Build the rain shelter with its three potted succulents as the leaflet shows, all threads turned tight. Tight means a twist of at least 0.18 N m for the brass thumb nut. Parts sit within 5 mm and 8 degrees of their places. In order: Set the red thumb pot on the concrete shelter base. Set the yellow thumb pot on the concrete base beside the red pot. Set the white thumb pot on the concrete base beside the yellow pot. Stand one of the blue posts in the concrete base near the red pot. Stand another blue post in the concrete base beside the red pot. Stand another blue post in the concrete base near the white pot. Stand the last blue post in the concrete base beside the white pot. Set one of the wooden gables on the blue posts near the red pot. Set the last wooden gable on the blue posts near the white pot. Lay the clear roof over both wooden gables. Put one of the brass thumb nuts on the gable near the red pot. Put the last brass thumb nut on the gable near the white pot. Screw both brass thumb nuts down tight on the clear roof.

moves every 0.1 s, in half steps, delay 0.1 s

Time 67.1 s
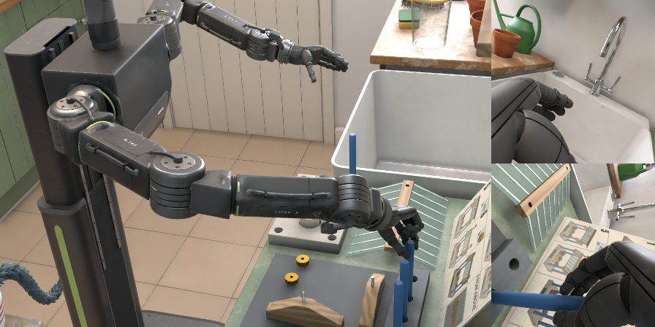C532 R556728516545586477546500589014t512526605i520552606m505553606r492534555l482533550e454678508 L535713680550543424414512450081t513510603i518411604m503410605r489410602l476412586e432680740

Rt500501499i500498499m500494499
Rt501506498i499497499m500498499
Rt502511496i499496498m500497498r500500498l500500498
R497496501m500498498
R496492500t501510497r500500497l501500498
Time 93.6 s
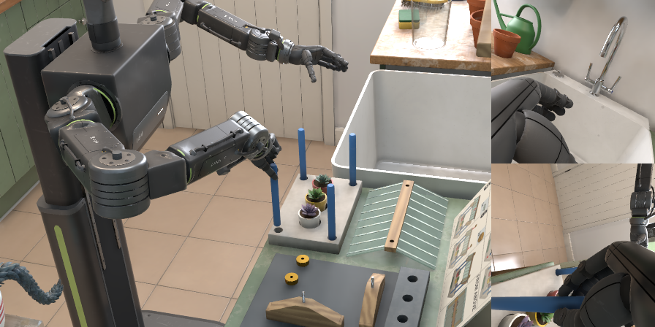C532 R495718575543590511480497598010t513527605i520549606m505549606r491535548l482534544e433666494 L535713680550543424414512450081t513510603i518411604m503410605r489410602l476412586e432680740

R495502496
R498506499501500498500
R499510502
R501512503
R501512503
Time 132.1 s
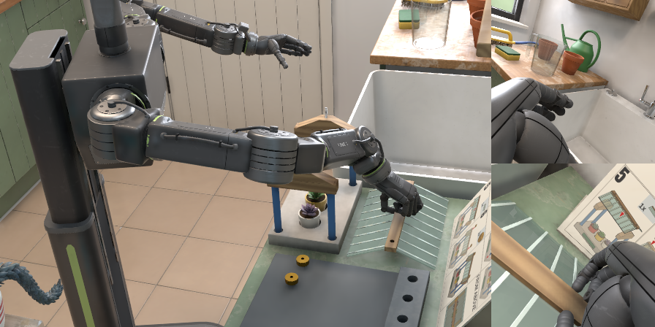C532 R564755579500600500594500467013t514520591i515554592m505537563r492534555l482532550e495683534 L515713707570543442432512427081t513510603i518411604m503410605r489410602l476412586e399680734

R496498498t501513496i501492496
Rt501511496m500500497r500500497l501500498
Rt501511496i502490496m500500497l501500498
Rr500500498
Rm500500497r500500498l500500498
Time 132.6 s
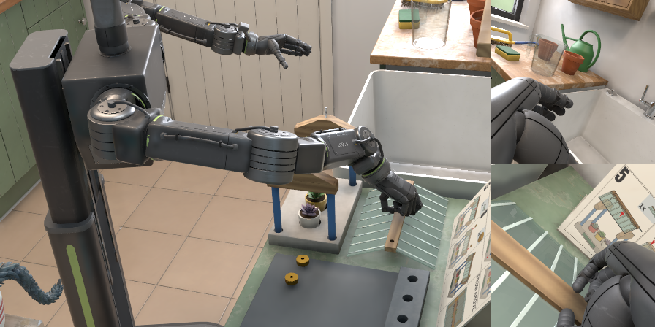C532 R564755579500600500595500467011t514522591i515554592m505537559r492534552l483533548e495683534 L515713707570543442432512427081t513510603i518411604m503410605r489410602l476412586e399680734

hold
Rm500500497r500500498l500500498
R498490499
R498472499m500500498r500500498l500501498
R498448499
R496426498
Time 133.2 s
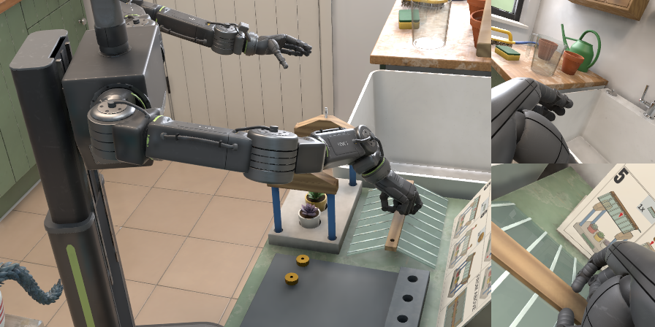C532 R564754579500600500595500467011t514522591i515554592m505537554r492533549l482533544e495682533 L516713707570543442432512427081t513510603i518411604m503410605r489410602l476412586e399680734

R497410497m500501499r500501499l500501499
R496402498e496448488
R496396498e496444490
R496394500e496442494
R494390500r499501499l500501500e493436495
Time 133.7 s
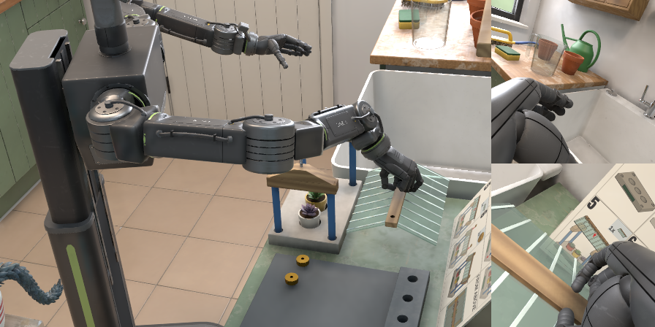C532 R564738579500600500594500467011t515522591i515554592m505538553r492534548l482534543e494673530 L515713707570543442432512427081t513510603i518411604m503410605r489410602l476412586e399680734

R494388500e489420500
R489386500e487410505
R488384502e484410508
R483380504e478408510
R479378504e473406513
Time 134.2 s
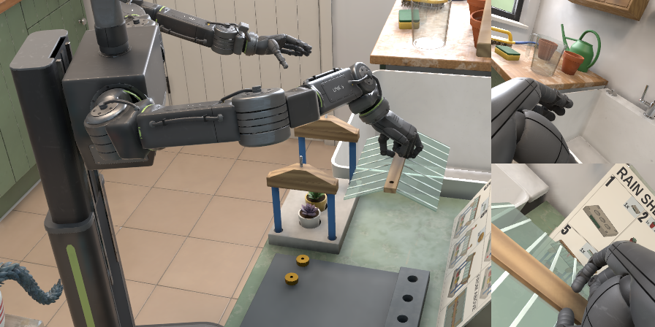C532 R563716580500600500595500467011t515522591i515554592m505538553r491535547l482535543e491658529 L515713707570543442432512427081t513510603i518411604m503410605r489410602l476412586e399680734

R466382509e466402514
R446390516500502500500e458400513
R419410527e449400513
R392436535e446408510
R375458541e441412512
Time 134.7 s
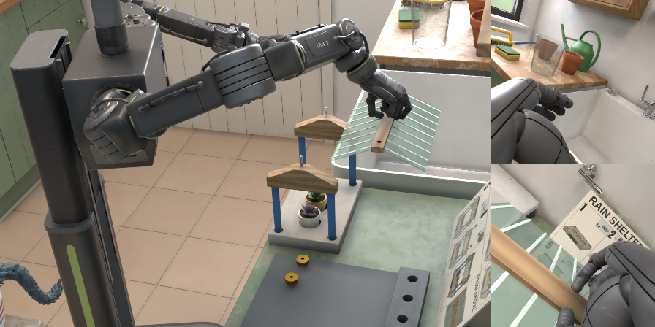C532 R555694582500600500594500467011t515522591i515554592m505538553r491535547l482535543e484638531 L516713707570543442432512427081t513510603i518411604m503410605r489410602l476412586e399680734

R365472543e441418517
R365486543e447432517
R367506542e455442525
R388536535e475464529
R418570524e498488532
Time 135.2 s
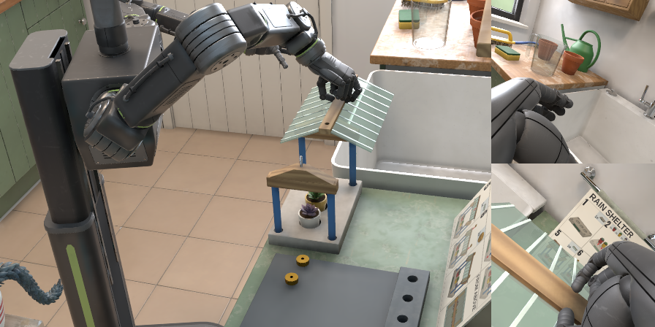C532 R530688591501600500594499467011t515522591i515554592m505538553r491535547l482535543e473623534 L515713707570543442432512427081t513510603i518411604m503410605r489410602l476412586e399680734

R451584514501502503500e518508529
R474576506e525516523
R487552501
hold
R494510498
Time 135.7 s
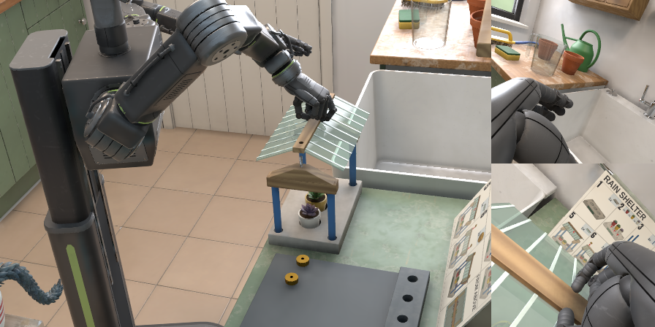C532 R520702595500600500594500466011t515522591i515554592m505538553r491535547l482535543e474622539 L516713707570543442432512427081t513510603i518411604m503410605r489410602l476412586e400680734

hold
hold
hold
hold
R497502497502498501500
R496506494504498500500
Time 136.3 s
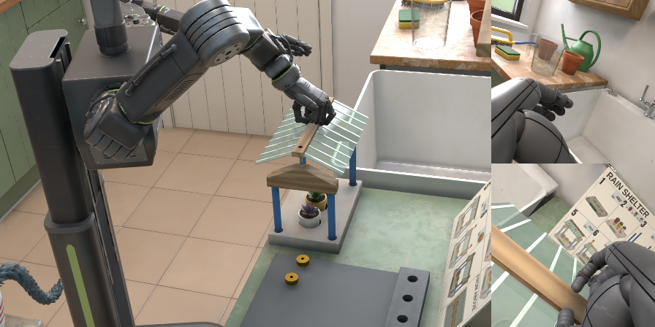C532 R519703595500600501594500466011t515522591i515554592m505538553r491535547l482535543e475623539 L516713707570543442432512427081t513510603i518411604m503410605r489410602l476412586e399680734

R496510494
R496514494504498500500
R498514495
R497514497
R499512497
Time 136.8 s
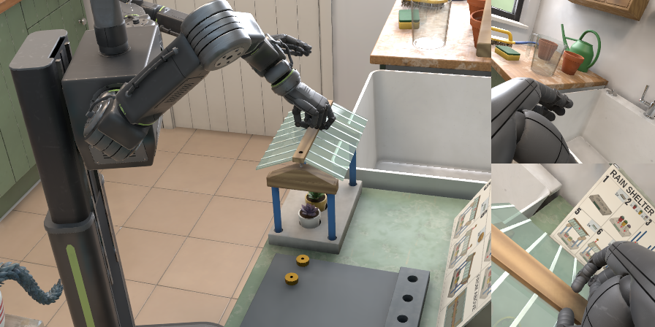C532 R519706594500600503594501467011t515522591i515554592m505538553r491535547l482535543e476624538 L515713707570543442432512427081t513510603i518411604m503410605r489410602l476412586e399680734

R498512499
R498512499
R496512498
R497512497
R497512497
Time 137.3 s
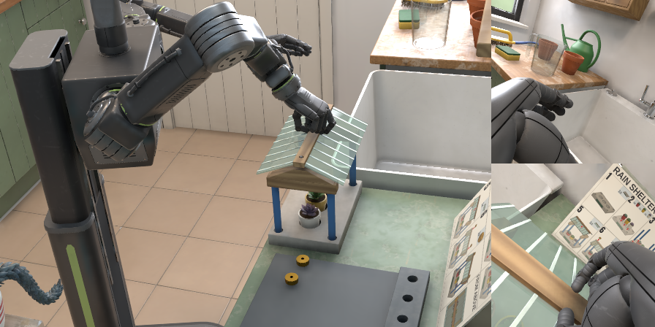C532 R519709594500600503594501467011t515522591i515554592m505538553r491535547l482535543e477625538 L515713707570543442432512427081t513510603i518411604m503410605r489410602l476412586e399680734

R499512497
R499512497
R498512499
R496510498
hold
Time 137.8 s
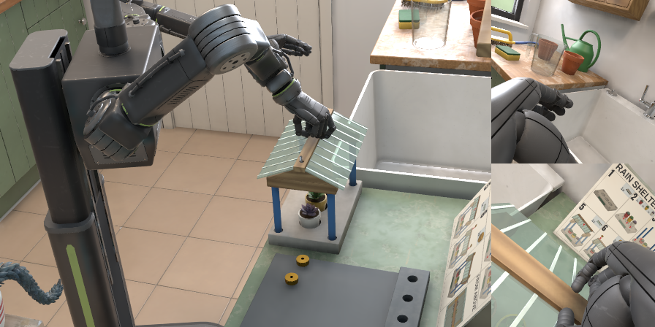C532 R519711594500600503594501467011t515522591i515554592m505538553r491535547l482535543e478626539 L515713707570543442432512427081t513510603i518411604m503410605r489410602l476412586e399680734

hold
R499498497
hold
hold
hold
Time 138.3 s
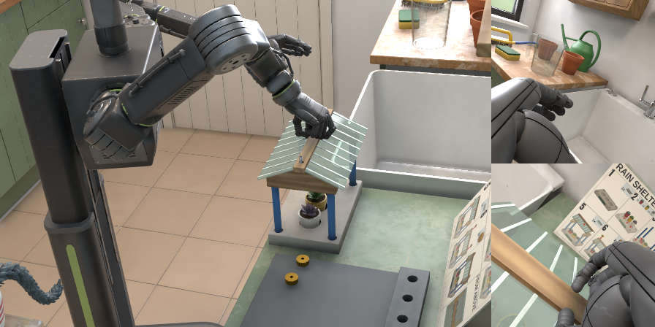C532 R519712594500600503594501467011t515522591i515554592m505538553r491535547l482535543e479627539 L516713707570543442432512427081t513510603i518411604m503410605r489410602l476412586e399680734

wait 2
Rt501506497i501494497r500501500
R496496498t500501500i500499500r500501500
Rt500499500i500501500r500499500
R496494498t500498500i500502500r500499500
R499480497t500497500i500502500
R499462497t500497500i500503500
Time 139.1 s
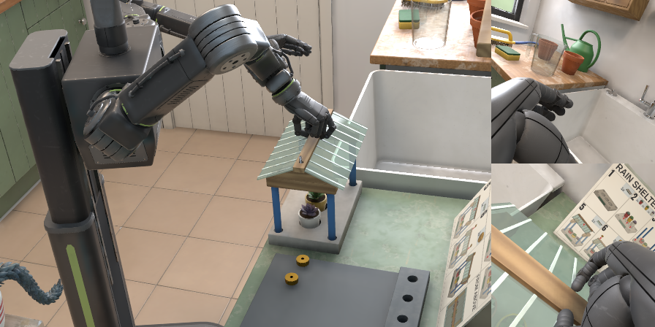C532 R519711594500600503594501467013t515521591i515556592m505538553r491535547l482535543e478627539 L515713707570543442432512427081t513510603i518411604m503410605r489410602l476412586e399680734

R499440497t499493501i499508500m500499503r500500502l500499501
R497424497t499495499i499507499m500499506r500499505l500498504
R497414497t499497499m500498506r500499504l500499503
R496410498i499501499m500500505l501498503e462470482
R497406497m500500504r500500502l501499503e461470484
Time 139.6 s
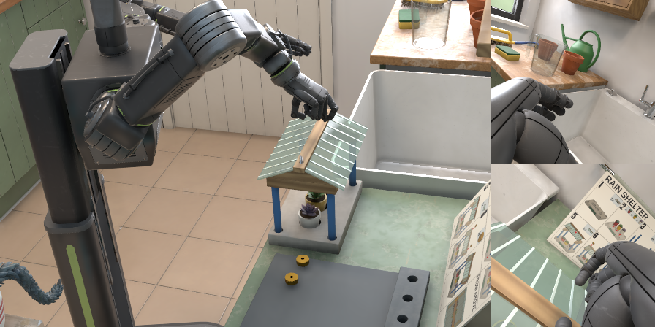C532 R519698594500600503594501467023t514515591i514564591m505536559r492534551l482534546e474623535 L515713707570543442432512427081t513510603i518411604m503410605r489410602l476412586e399680734

R497404497500498500500e460470487
R496400494r500500502e452462495
R496398494r500500502l500500501e449462498
R496396494500496500500l500500501e454466496
R495394491l500500501e457474493
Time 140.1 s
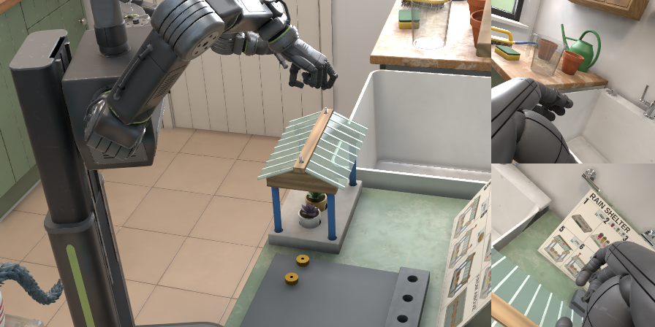C532 R519679594500600503595501468023t513515590i513564591m505536562r492534554l482532549e465616533 L515713707570543442432512427081t513510603i518411604m503410605r489410602l476412586e399680734

R495390487500494500500r500500501e452470495
R492392482500490500500e450476490
R489416465498480499500e456490464
R483456447498470499500e468512432
R480510429498460499500e482542397
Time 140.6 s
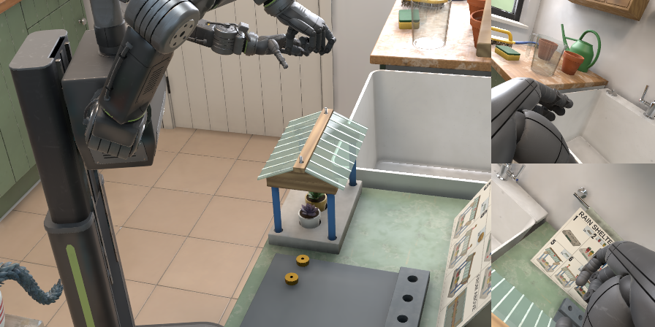C532 R518659590500600503597501475023t513515590i513564591m505536562r492534555l482532550e456611531 L515713707570543442432512427081t513510603i518411604m503410605r489410602l476412586e399680734

R476558416500454500500
R476588412500450500500
R474602411500448500500e489604372
R474604413498448499500e485620375
R472606412498450499500
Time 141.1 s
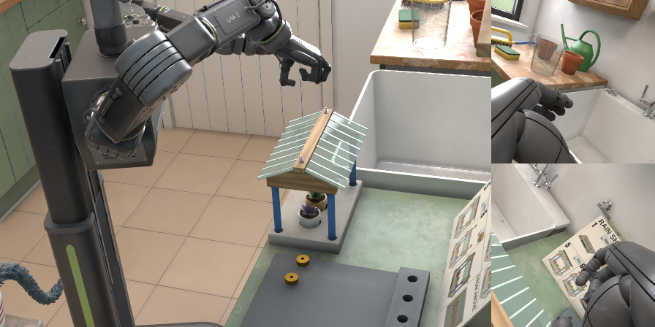C532 R514672574499600502600501508023t513515590i513564591m505536562r492534555l482532550e453623508 L516713707570543442432512427081t513510603i518411604m503410605r489410602l476412586e400680734

R472604412498450499500
R474606413498450499500
R476612423498454499500e453634426
R480622433498462499500e455626442
R484632450498472499500e463610459
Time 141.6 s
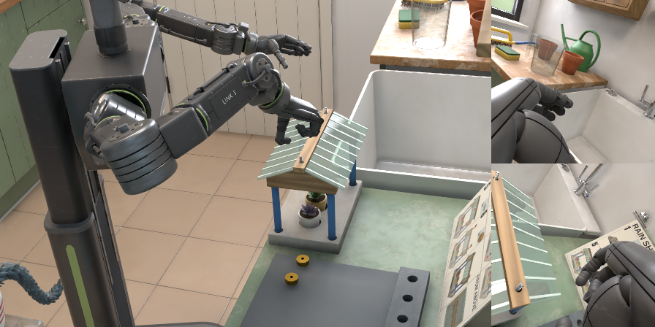C532 R509693557500600501591500541023t513515590i513564591m505536562r492534555l482532550e446650487 L515713707570543442432512427081t513510603i518411604m503410605r489410602l476412586e399680734

R487640464500480500500e473588476
R490644478500488500500e486572486
R491646485500492500500e495558491
R493644491e506548496
R495642491500496500500e513542499
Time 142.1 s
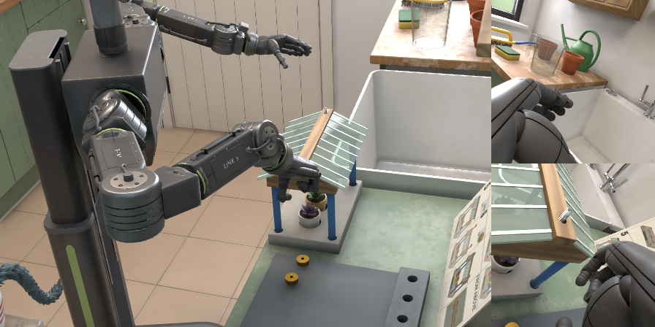C532 R508722551500600500586500551023t513515590i513564591m505536562r492534555l482533550e441668481 L515713707570543442432512427081t513510603i518411604m503410605r489410602l476412586e400680734

R495634496
R496620498
R496598498
R498574499
R498546499
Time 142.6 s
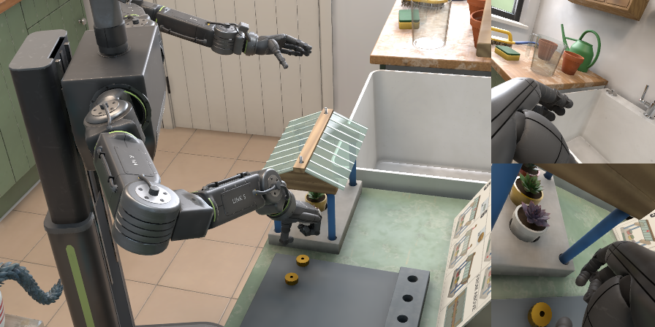C532 R507746550499600500585500553023t513515590i513564591m505536562r492534555l482532550e445675482 L515713707570543442432512427081t513510603i518411604m503410605r489410602l476412586e400680734

hold
R497506501
hold
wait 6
Rt500500501i500501502m500500501
Rt500497506i500506508m499501510
